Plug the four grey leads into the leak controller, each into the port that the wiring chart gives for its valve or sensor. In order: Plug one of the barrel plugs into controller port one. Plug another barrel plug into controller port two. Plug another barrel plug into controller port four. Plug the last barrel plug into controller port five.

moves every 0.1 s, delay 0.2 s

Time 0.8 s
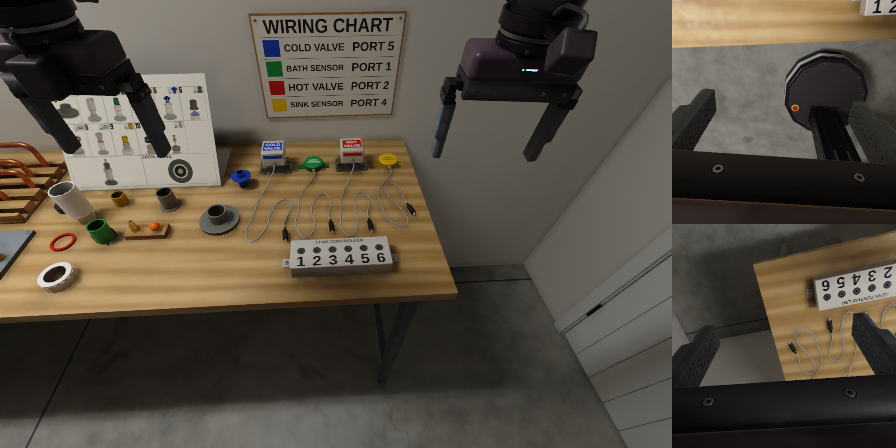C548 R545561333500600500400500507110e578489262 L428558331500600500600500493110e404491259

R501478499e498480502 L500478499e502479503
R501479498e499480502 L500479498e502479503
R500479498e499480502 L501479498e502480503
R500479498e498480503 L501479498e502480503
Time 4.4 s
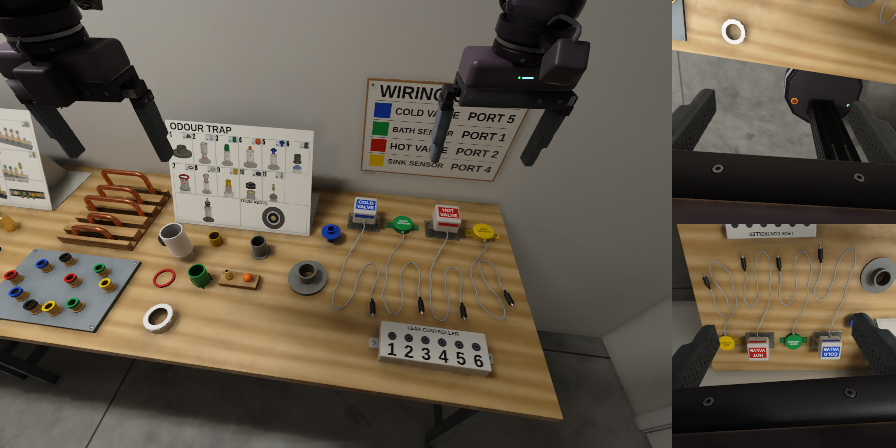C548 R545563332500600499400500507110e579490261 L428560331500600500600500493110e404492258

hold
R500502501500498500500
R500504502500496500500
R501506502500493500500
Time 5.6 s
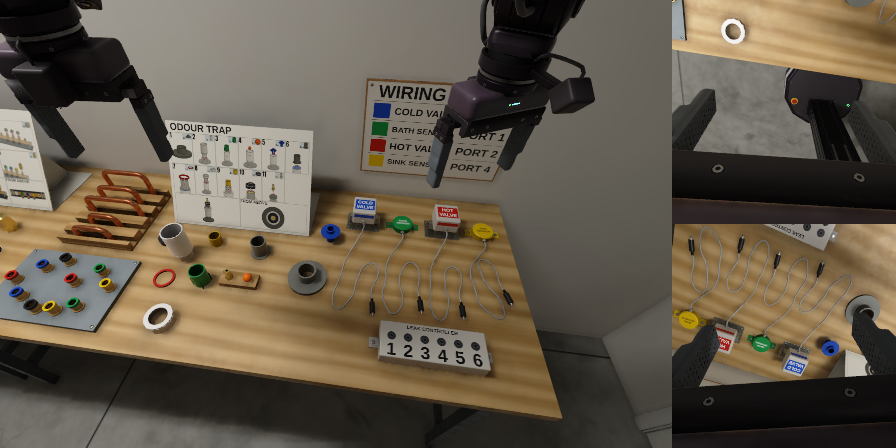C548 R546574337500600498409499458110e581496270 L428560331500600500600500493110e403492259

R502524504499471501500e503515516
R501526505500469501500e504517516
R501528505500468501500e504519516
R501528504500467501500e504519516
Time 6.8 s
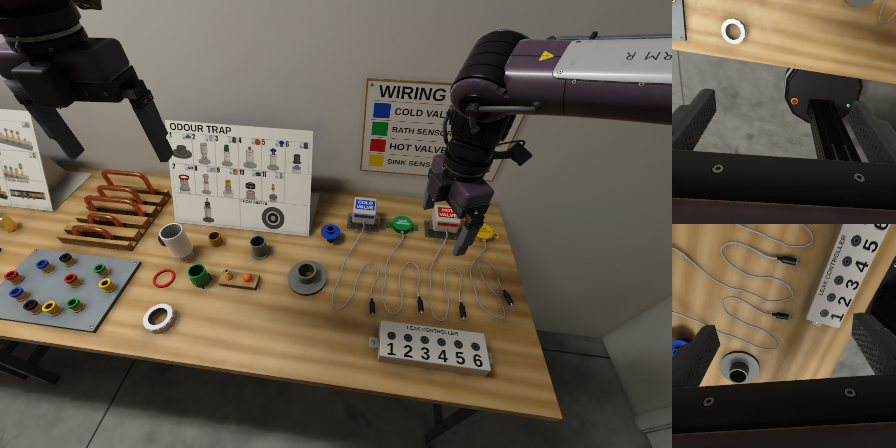C548 R547613343499600496537496407110e589521286 L428560331500600500600500493110e403492259

R502528497500469501500e503521507
R502527496501471501500e503521506
R503525495500473502500e503520505
R503523495500474501500e502519505
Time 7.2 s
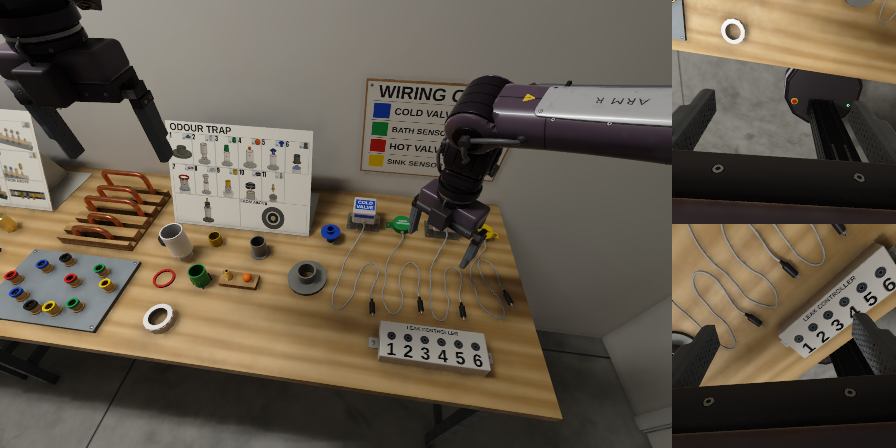C548 R548626342499600496575498434110e591530289 L428560331500600500600500493110e403492259

R503522495500476501500e502517504
R503520494500479501500e502516503
R503518495500481501500e501515503
R502515495500483501500e501512502
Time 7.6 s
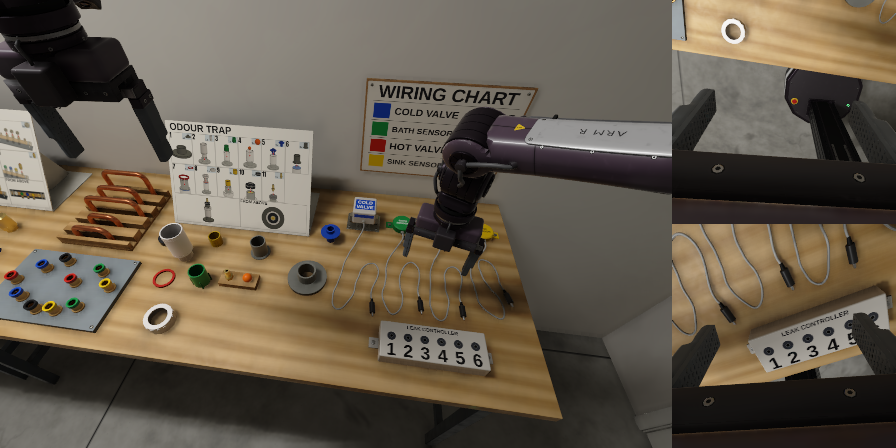C548 R549636340499600495594499466110e593537290 L428560331500600500600500493110e403492259

R502513495501486500500e500511502
R501511495500488500500e500511502
R501507497500491501500
R501505497500494500500
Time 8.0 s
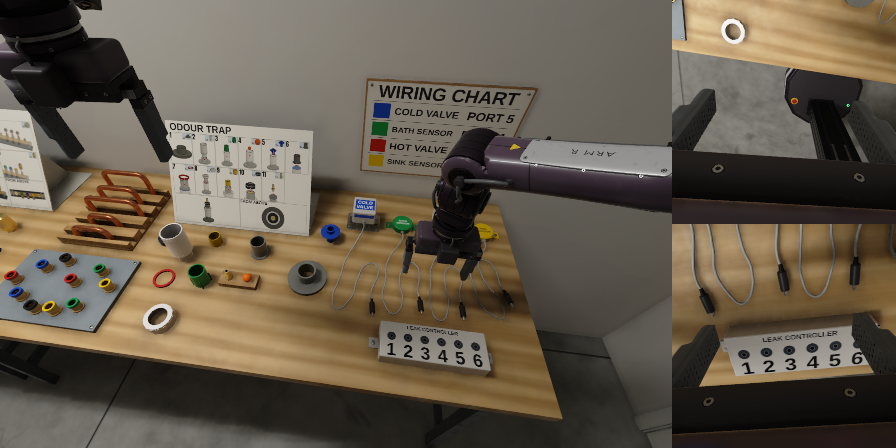C548 R550643338500600495599500489110e594542291 L428560331500600500600500493110e403492259

R501503498500497500500
hold
hold
hold
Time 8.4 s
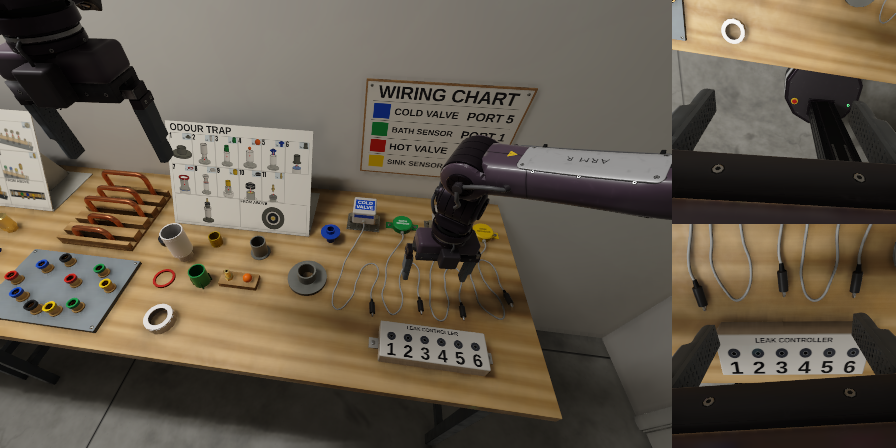C548 R550645338500600494600500495110e594543291 L428560331500600500600500493110e403492259

hold
hold
R501498498
R501498497
R500499498
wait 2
R500509499499499500460
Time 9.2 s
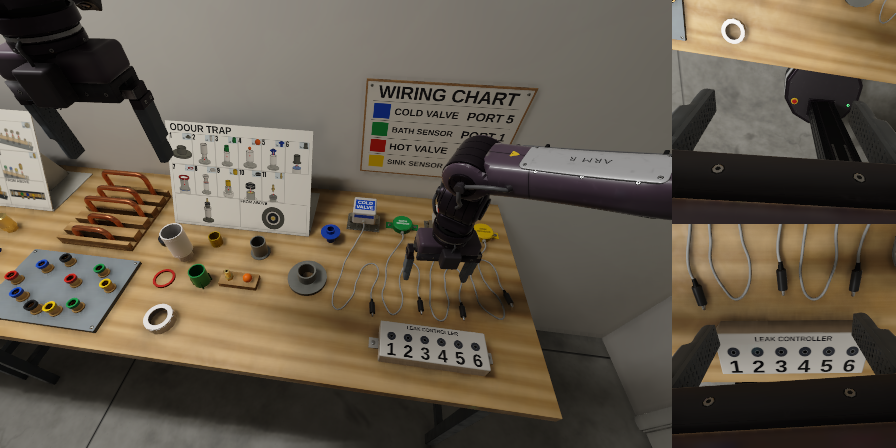C548 R550644338500600494600500494110e594543290 L428560331500600500600500493110e403492259

R500519500498500500460
R500528501497500500460
R500534501497500500500
R500534501497500500500
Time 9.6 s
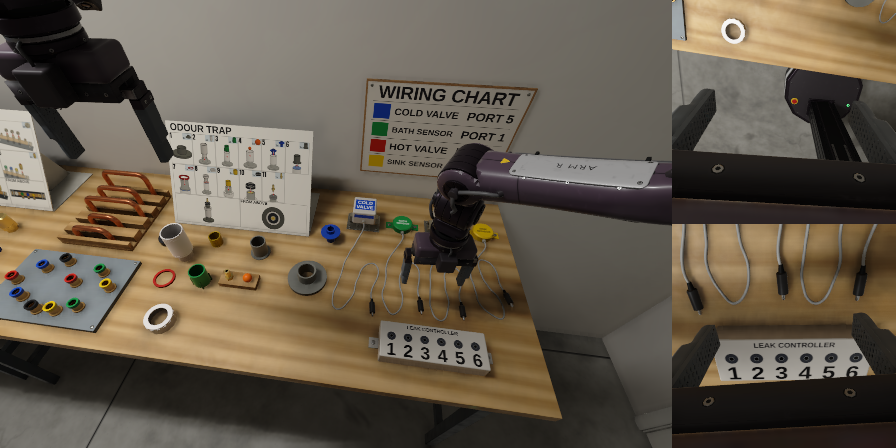C548 R550652338500600491600500495110e591547293 L428560331500600500600500493110e403492259

R500530500498500501460
R500523499499500501460
R501516498499500500460
R500507499499500500464
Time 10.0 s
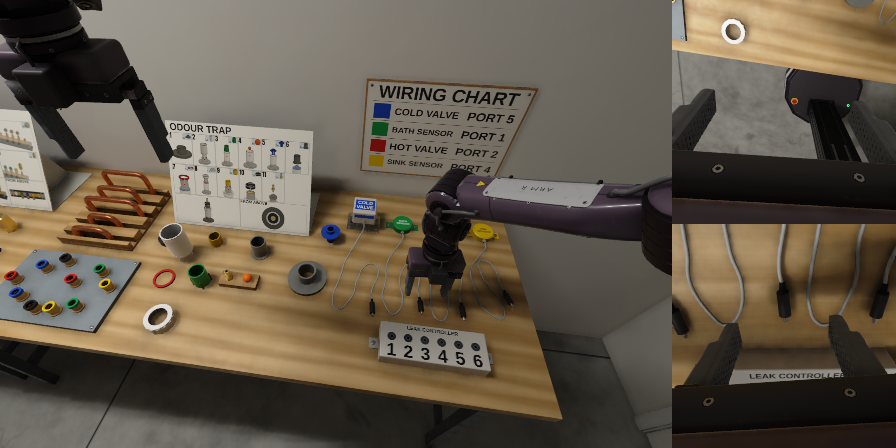C548 R550666339499599487600500495057e586556295 L428560331500600500600500493110e403492259

hold
R500499499
hold
R501500499
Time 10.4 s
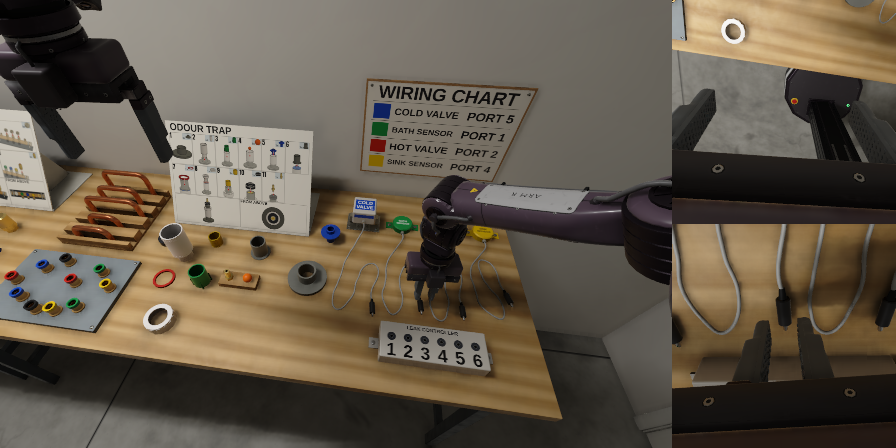C548 R550668339499599486600500495021e584557296 L428560331500600500600500493110e403492259

R501505499
R500512498500501500500
R500516498
R501518498
R500515499501500500500
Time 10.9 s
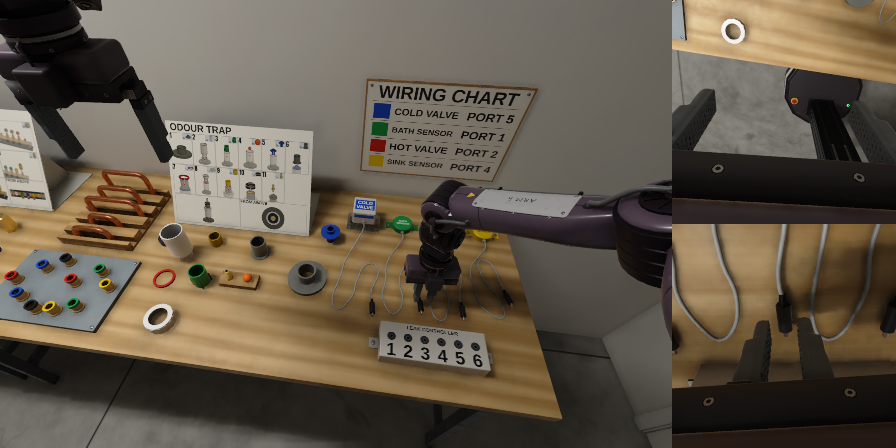C548 R550673339499599486600500494021e583560296 L428560331500600500600500493110e403492259

R500511499
R500505499
hold
hold
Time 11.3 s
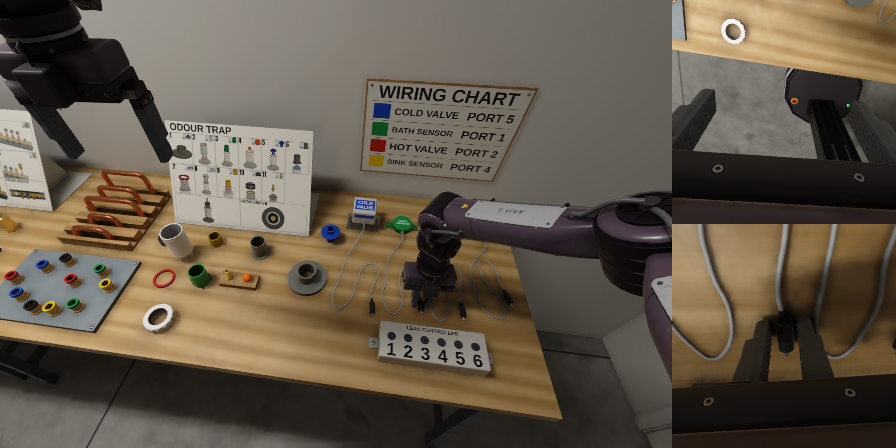C548 R550678339499599486600500494021e581564297 L428560331500600500600500493110e403492259

R501499499500500500479
hold
hold
hold
hold
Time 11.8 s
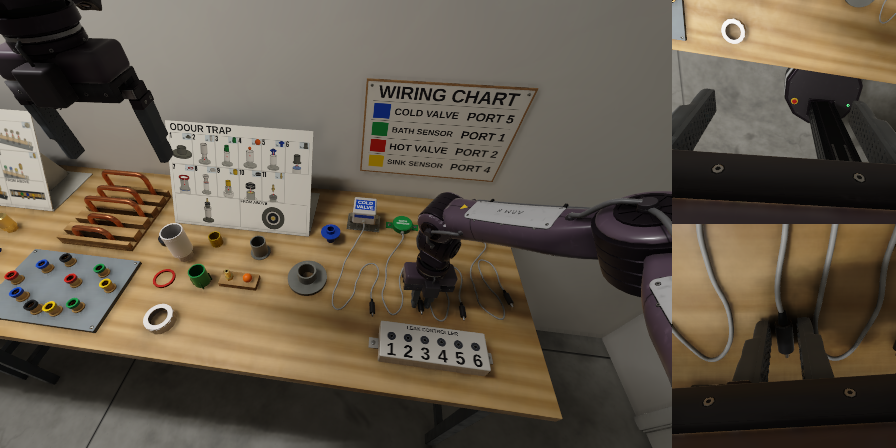C548 R550678339499599486600500494021e581564297 L428560331500600500600500493110e403492259

hold
hold
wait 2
Re501510498
Re504517495
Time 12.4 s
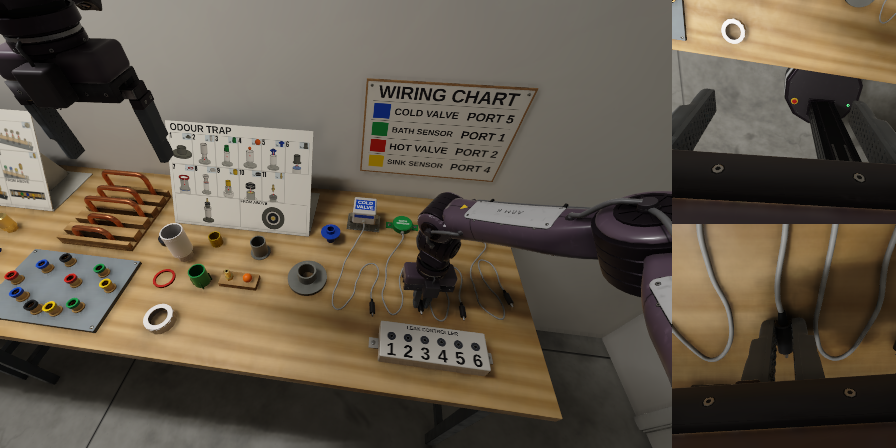C548 R550678339499599486600500494012e581564297 L428560331500600500600500493110e403492259

Re503518494
Re501517495
Re501517494
Re500517494
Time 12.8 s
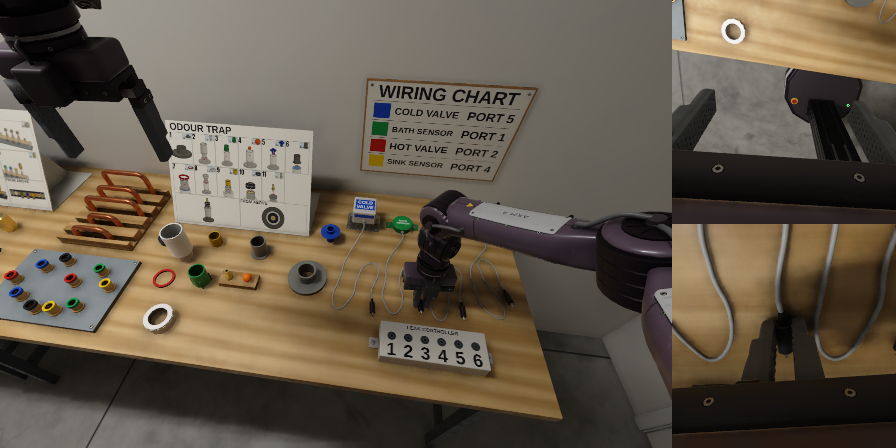C548 R550678339499599487600500494012e584571294 L428560331500600500600500493110e403492259

R500498498e500515494
R500488498504500500500e511505493
R501476499509499500500
R500463499513499501500
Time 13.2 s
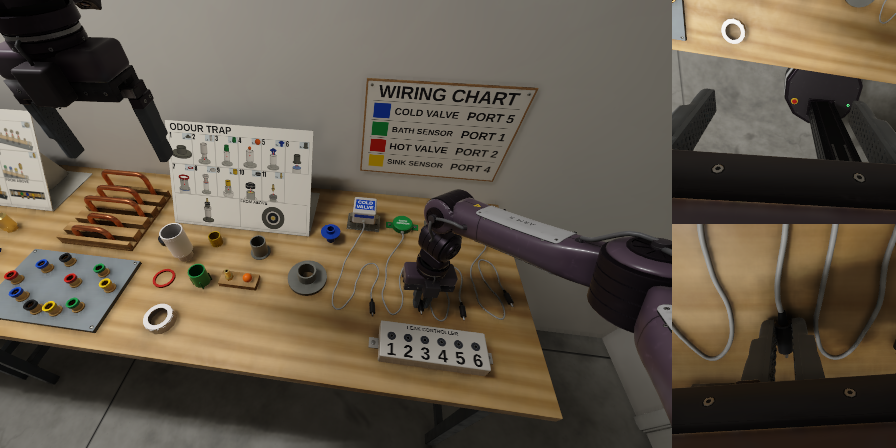C548 R550676339499599489600500494012e587576290 L428560331500600500600500493110e403492259

R500454498516499501500
R501449499518498501500
R500449499518498501500
R499450499518498501500
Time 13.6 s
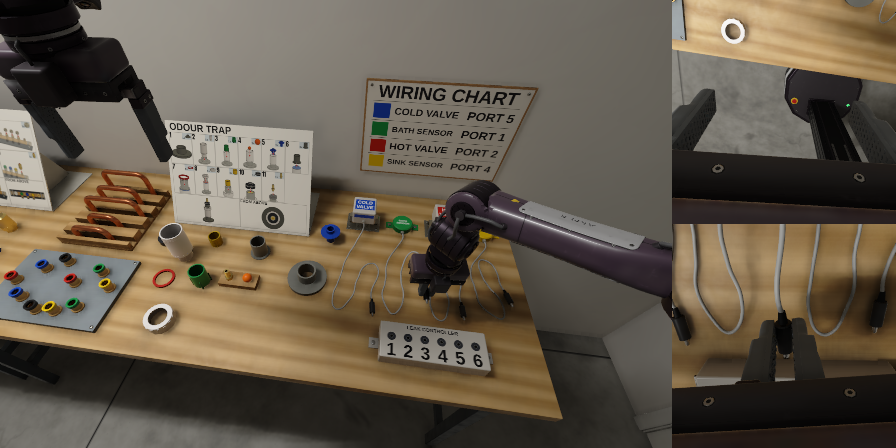C548 R550657339498599513600502496012e603568282 L428560331500600500600500493110e403492259

R498452499518498500500
R496457497518498500500
R493464495518498501500
R488475492519498501500
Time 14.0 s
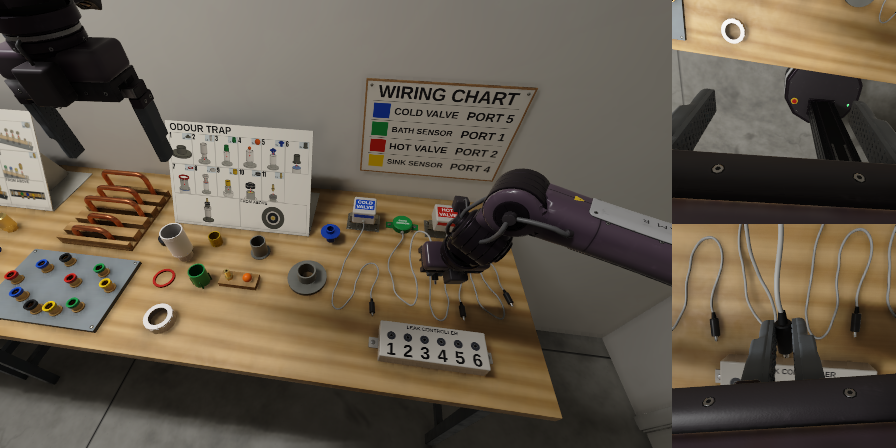C548 R549636339497592540600503500012e613562272 L428560331500600500600500493110e403492259

R483485489519499501500
R479493486519498501500e505504490
R477497485518498501500e504506491
R482498488514499501500e504508491
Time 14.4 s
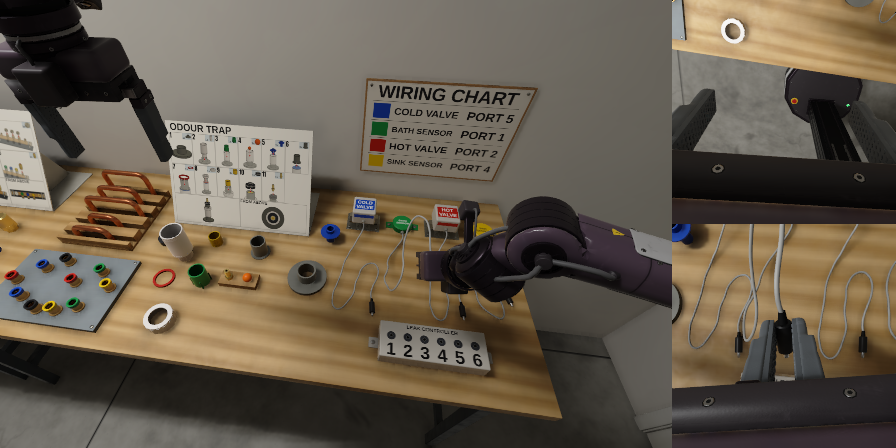C548 R542628335495576564600504504012e618562266 L428560331500600500600500493110e403492259

R488499491510499500500e503505492
R490500493508499500500e503498497
R488499493508499501500e500491503
R489499493508499501500e496485511
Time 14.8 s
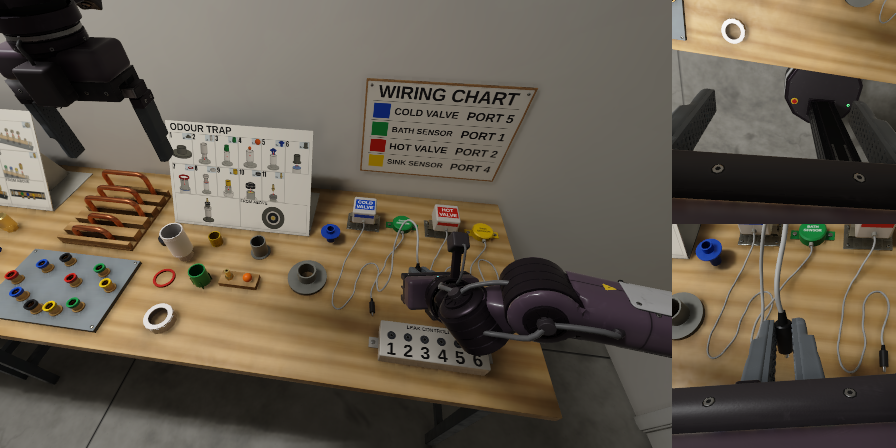C548 R536628330494564576600503506012e619564263 L428560331500600500600500493110e403492259

R489499494507499501500e489482521
R492500495505499501500e485478527
R496501496505499500500e481482528
R495501496505499500500e481498526
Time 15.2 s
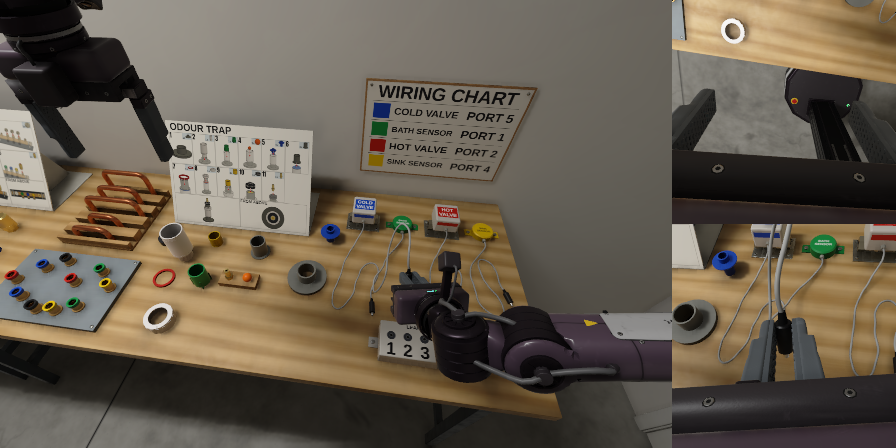C548 R531628328492557582600504508012e615556271 L428560331500600500600500493110e403492260

R497502495505500500500e479514523
R498501495505500501500e479523521
R496500496506500501500e479530516 Le502500503
R495501495506500501500e481536510
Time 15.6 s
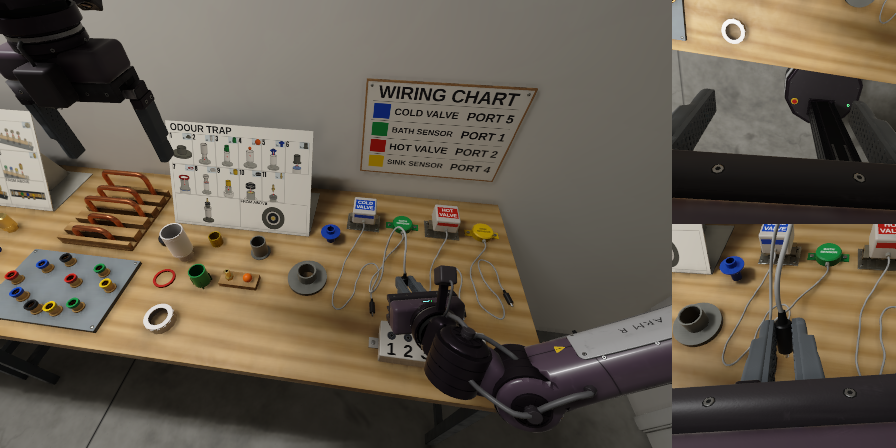C548 R530630326491551586600503509012e606560281 L428561331500600500600500493110e403492259

R491504493505499502500e496550488
R494505494505500501500e511558465
R504506496506501499500e514551455
R505505495506501499500e509535464
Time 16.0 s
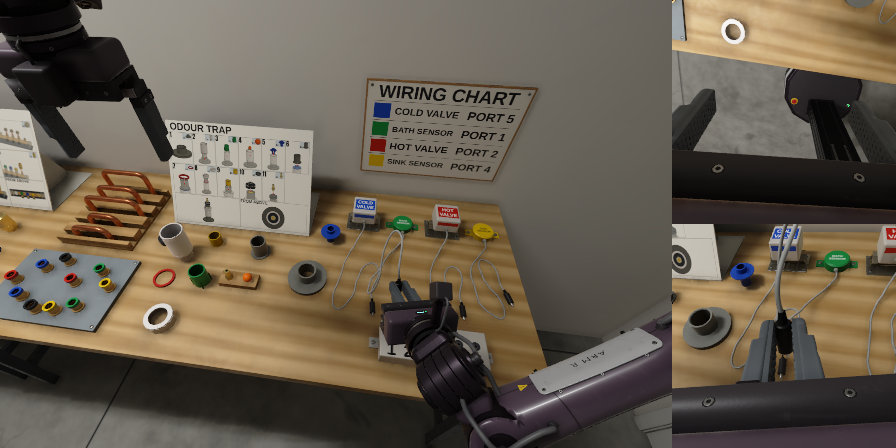C548 R527631324489545589599504510012e604580276 L428560331500600500600500493110e403492259

R501506495505500500500e503524475
R499507496505500500500e500518482
R498507496505499500500e498514486
R497509494506499500500e497514487
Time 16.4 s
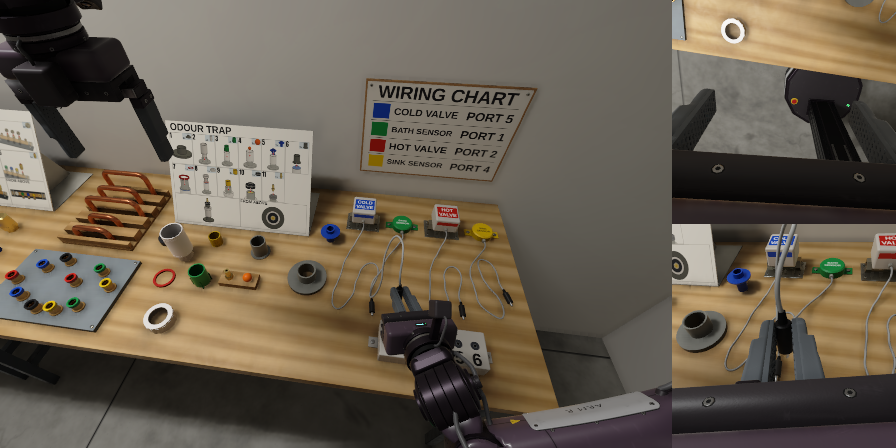C548 R528634324491538592600502509012e606593264 L428560332500600500600500493110e403492260

R499523491510499500500e493523479
R500538487514499501500e488531470
R501542487514499501500e486530467
R501539490510499501500e485525469
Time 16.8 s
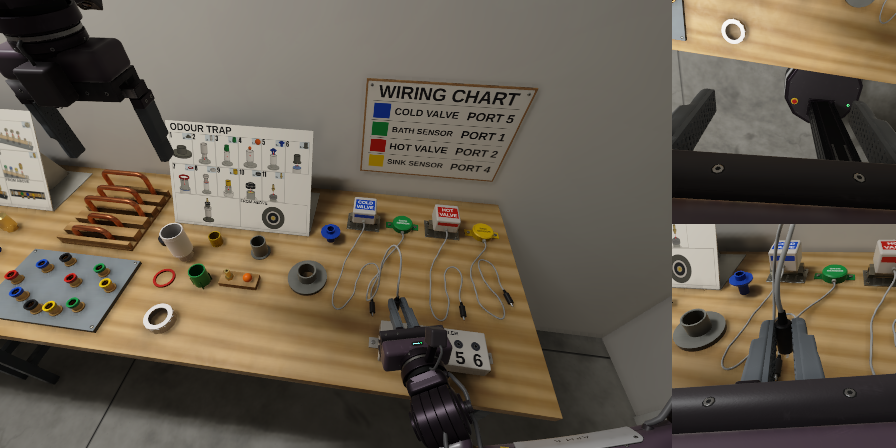C548 R528645320489523597599501511012e603603254 L428560331500600500600500493110e403492259

R500531494506499500500e488518476
R500522497e491512484
R500512499501500500500e495506492
hold
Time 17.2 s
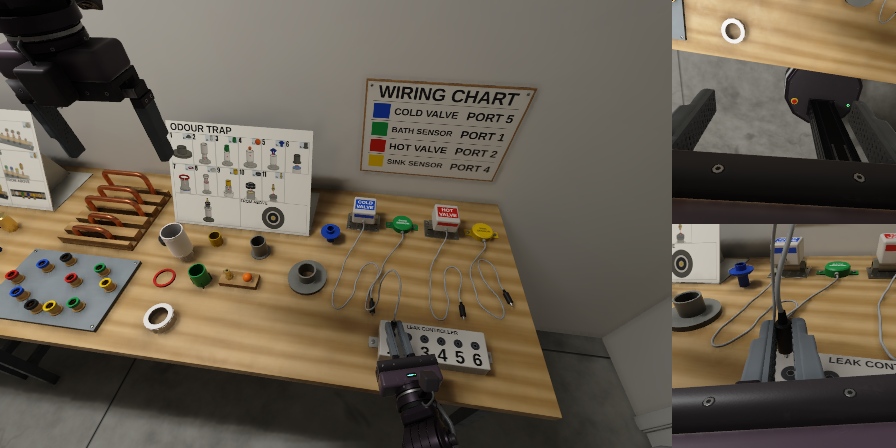C548 R528659318488513598599500512012e597612243 L428560332500600500600500493110e403492260

hold
hold
R502500498
R503501497e502500494
R502502497e501501491
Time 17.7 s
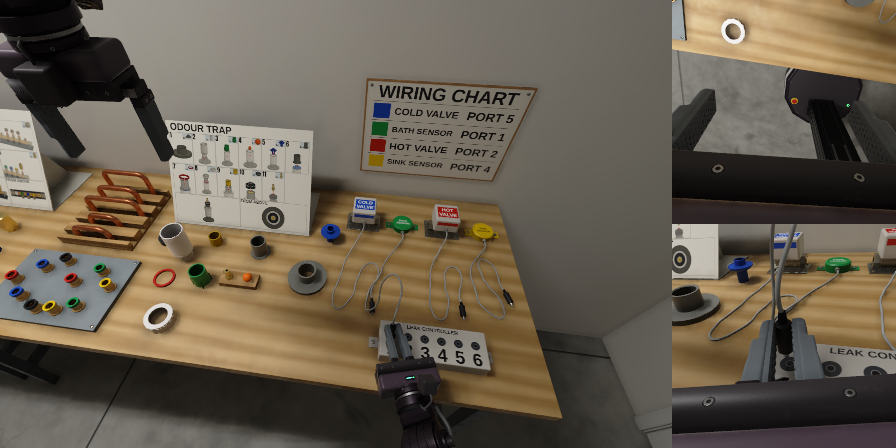C548 R528660318488512598599500512012e597612242 L428560332500600500600500493110e403492260

Re500501493
R500502499
R500503500e498502495
R500504500e498503493
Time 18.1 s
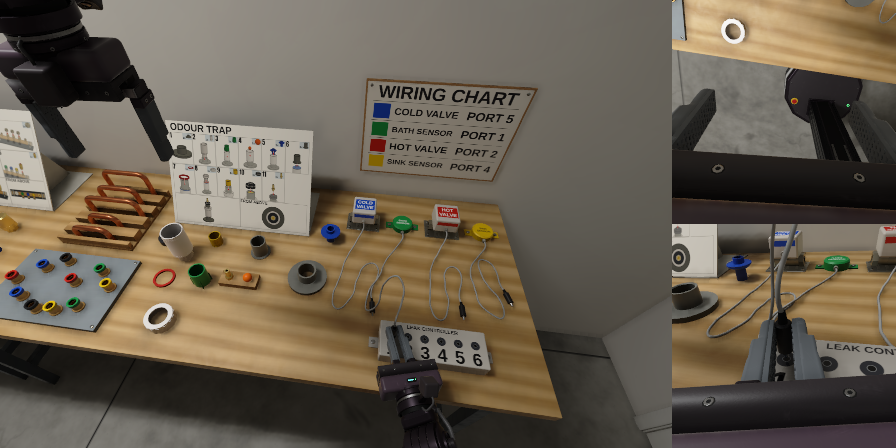C548 R528661317488512599599500512012e597613239 L428560332500600500600500493110e403492260

R500505498e498502494
R501507498499500500500e498502497
R501509498497500500500
R501511498
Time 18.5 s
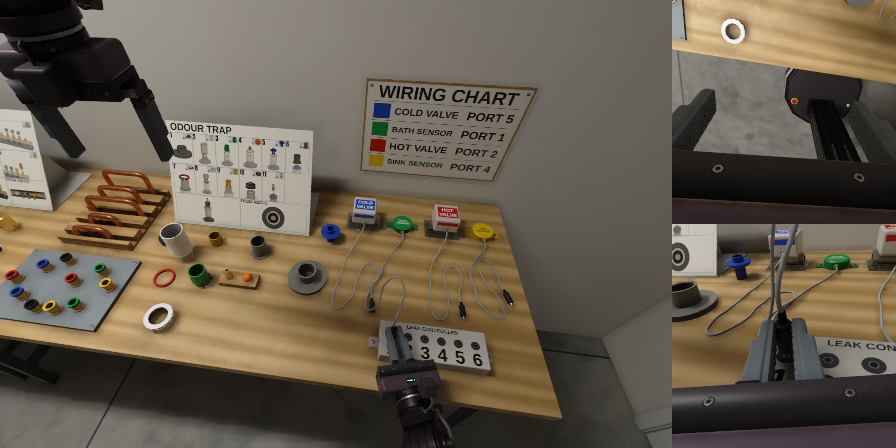C548 R528662317488511599599500512012e596614237 L428560332500600500600500493110e403492260

R501513498496500499500
hold
hold
R501503498498499499500
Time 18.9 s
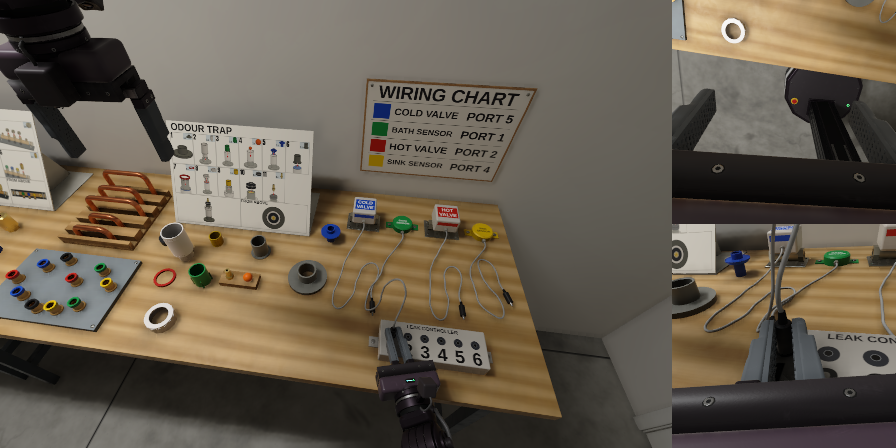C548 R529664318488512599599500512012e595614237 L428560332500600500600500493110e404492261

R501499498500499499500e502499495
R501498498500500500500
hold
hold
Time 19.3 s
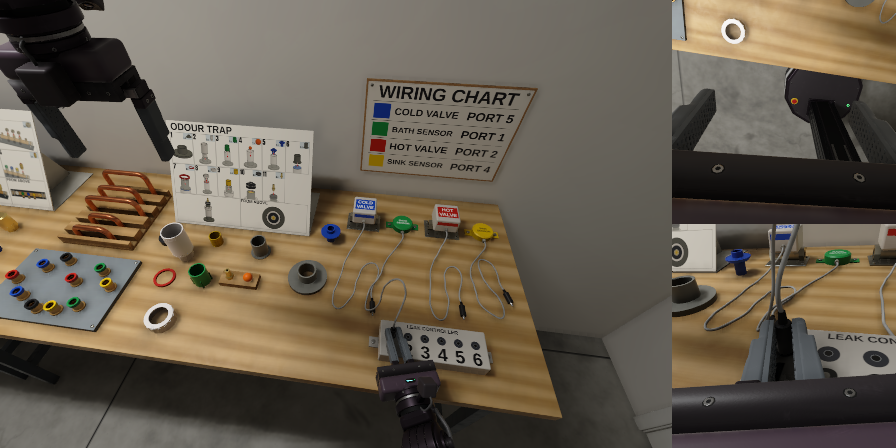C548 R528664317488513598599500512012e596614235 L428560332500600500600500493110e403492260

R501498498501500500510
R501498498501500500509
hold
hold
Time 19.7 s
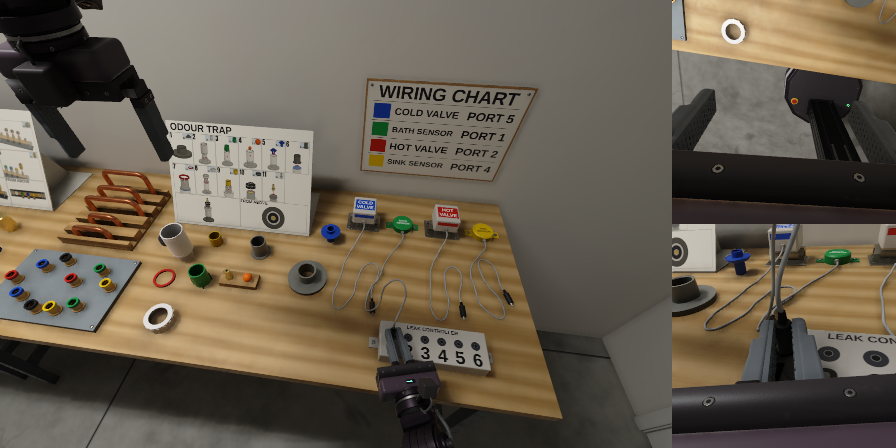C548 R529664317488513598599500512012e596614235 L428560331500600500600500493110e403492259

hold
hold
R501495495499500500500
R501487487497501500500
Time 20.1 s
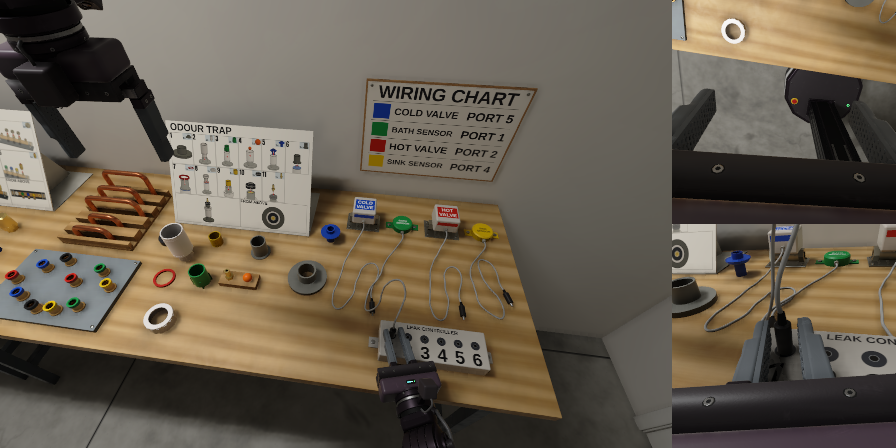C548 R529664317488512598599500512021e596614235 L428560332500600500600500493110e403492260

R502476482494501500500e516490485
R503462485492501500500e521485485
R502453492491501500500
R502451500490501500500
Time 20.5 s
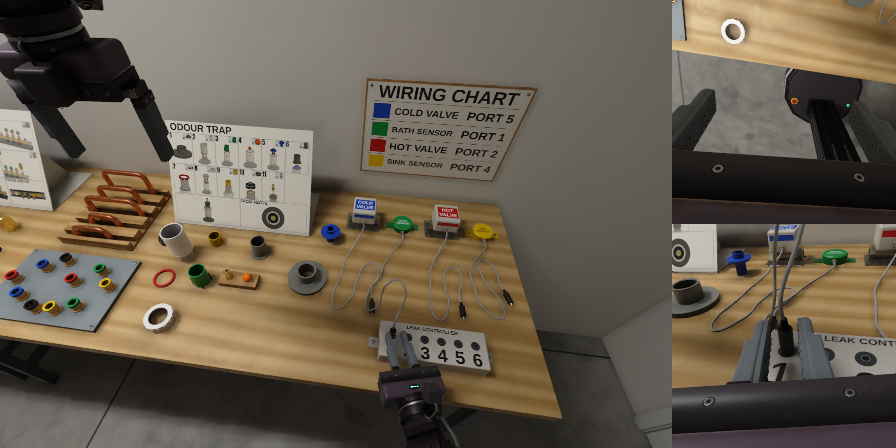C548 R529656312489519597599501511021e602609230 L428560332500600500600500493110e403492260

R506454508488501500500
R514460513486502500500
R520471513486502500500
R522485511488501501500
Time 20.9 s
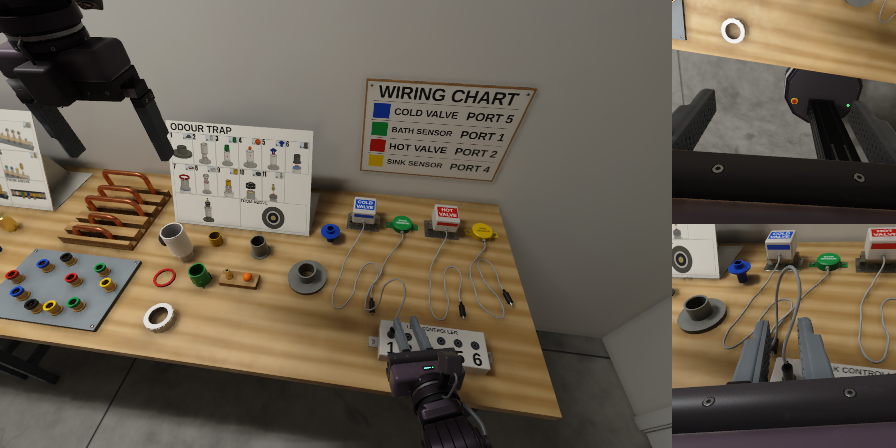C548 R532635313491537593600502509021e610602232 L428560332500600500600500493110e403492260

R523494510489501501500
R522497510490501500500
R519498508491501500500
R516500506492501500500
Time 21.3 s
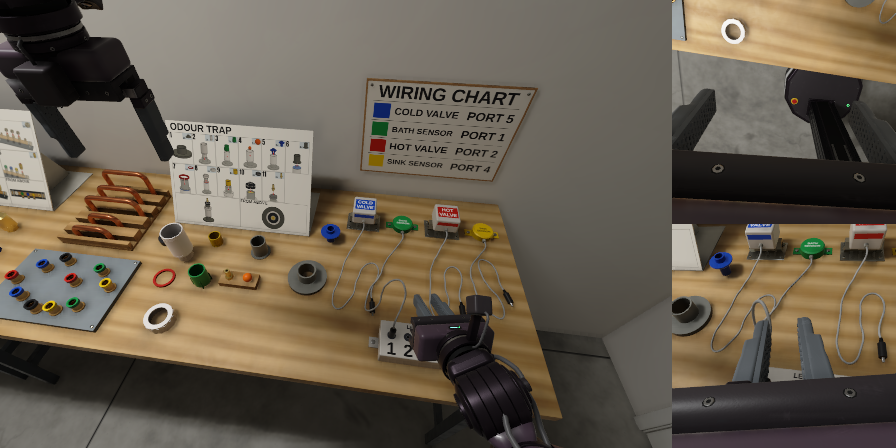C548 R541629319492553584600505506021e621584234 L428560332500600500600500493110e403492260

R515501506493501500500
R515501506493500500500
R516502505492500500500
R521502507490501500500
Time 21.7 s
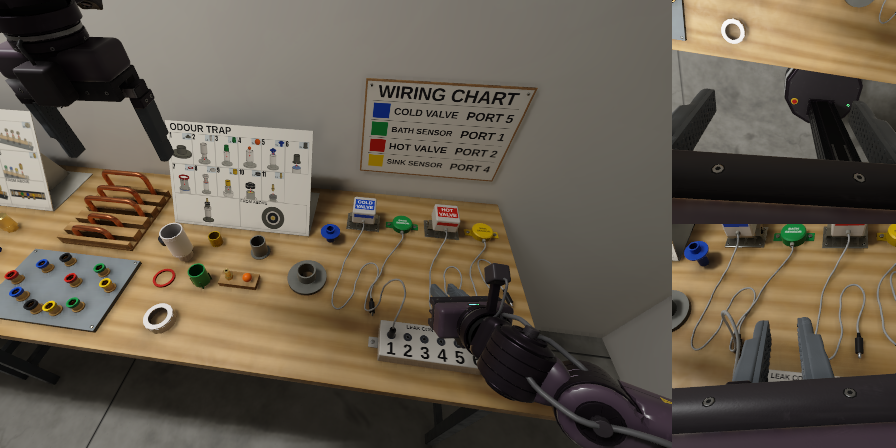C548 R549628323494562578600504504021e626571233 L428560332500600500600500493110e403492260

R524502509489502500500e500496513
R526502510488502500500
R529503512485501500500
R533505514483502500500
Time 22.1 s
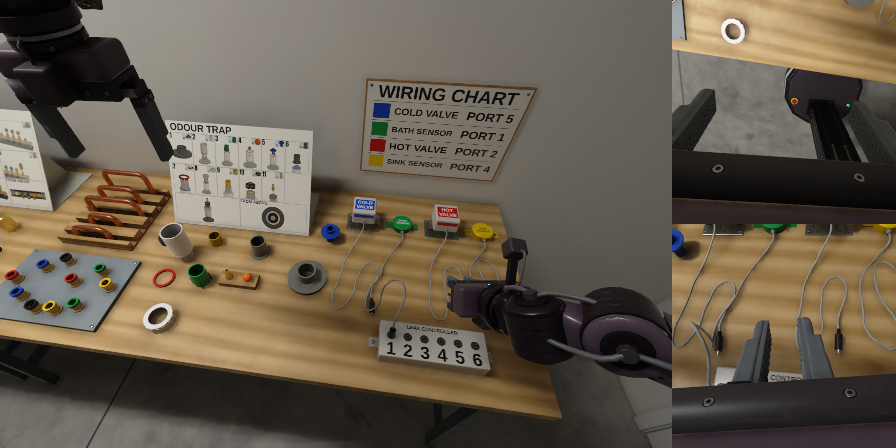C548 R558629328495572569600505501021e626568237 L428560332500600500600500493110e403492260

R531510513482503500500
R524515510481502500500
R515523505481502500500
R507530501482502499500e486510533
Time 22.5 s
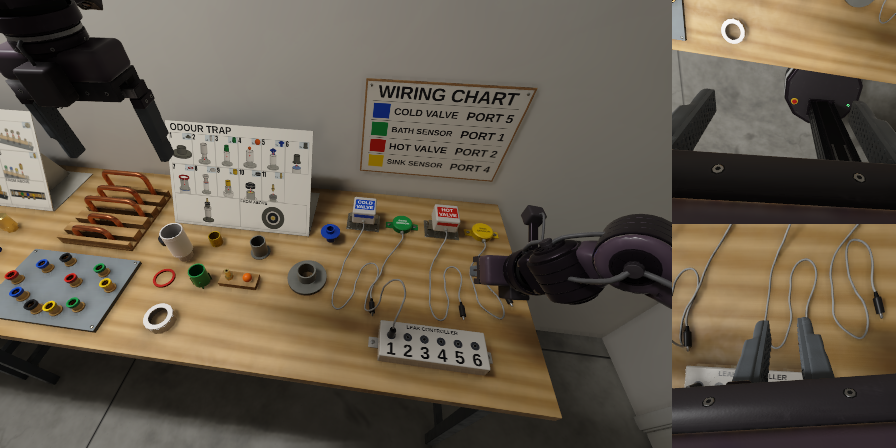C548 R572632334497588548600506497021e623573247 L428560332500600500600500493110e403492260

R502534499482502499500e485505534
R501535499483502499500e483502535
R499536498483502500500e480502535
R500535498483502500500e477501536
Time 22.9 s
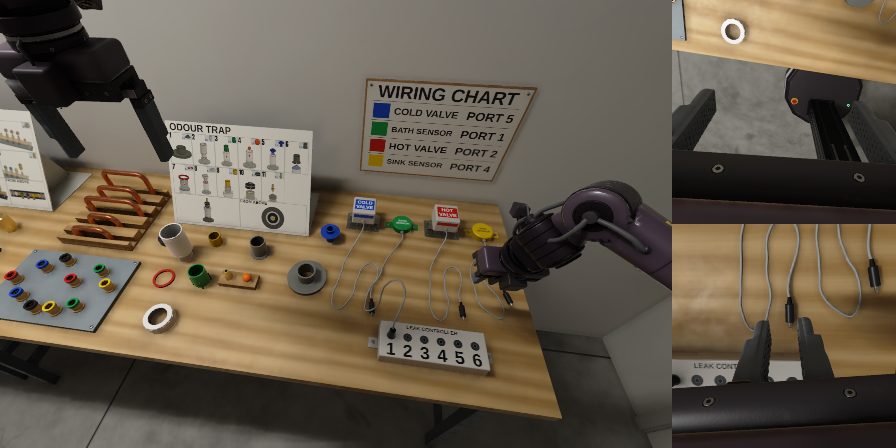C548 R575646335498598522600504492021e617576261 L428560331500600500600500493110e403492259

R500533497484502500500e476499535
R500529498486502499500e475498533
R500522498489501499500e477498527
R500516498492501500500e480499521
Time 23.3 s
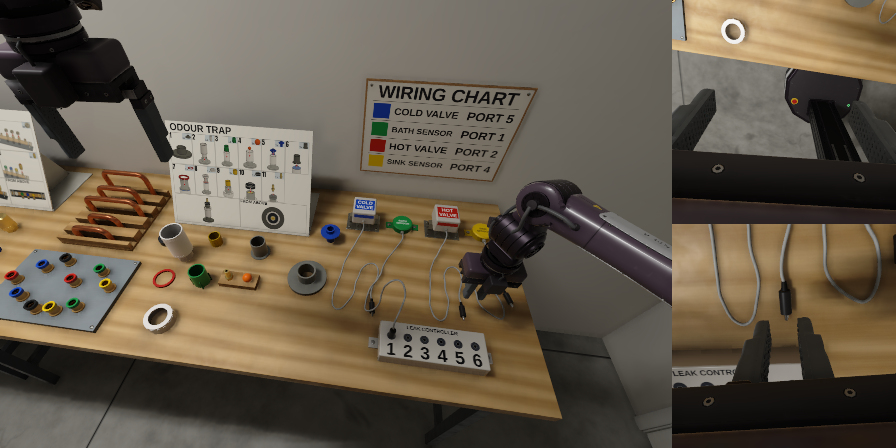C548 R575662334498600496599502488021e607575275 L428560331500600500600500493110e403492259

R500508499496501500500e488499511
Re494500505
hold
hold
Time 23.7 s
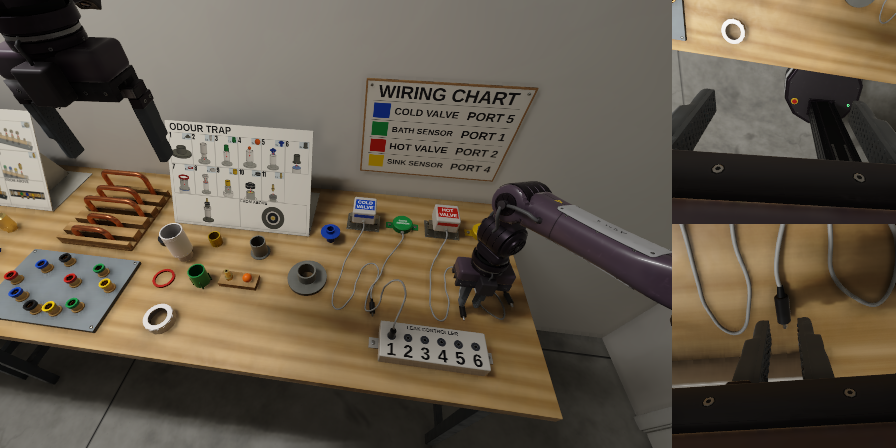C548 R575668334498599486599500487021e602574280 L428560331500600500600500493110e403492259

R500506499
R500512500500499500500e493501506
R500517500e492500507
R499517500501499500500
